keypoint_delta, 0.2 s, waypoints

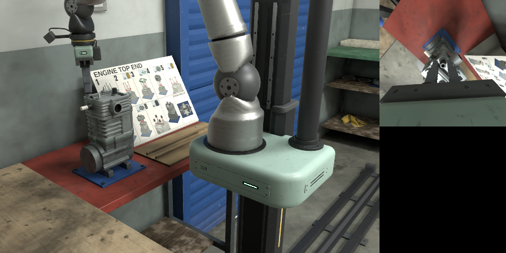R -296 264 1047, 0 100 0, -24 0 97, 20. Base. Camera 1273, 0 35 94, 100 1 0

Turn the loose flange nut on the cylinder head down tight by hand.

R500500500516500509483500493 B500500500
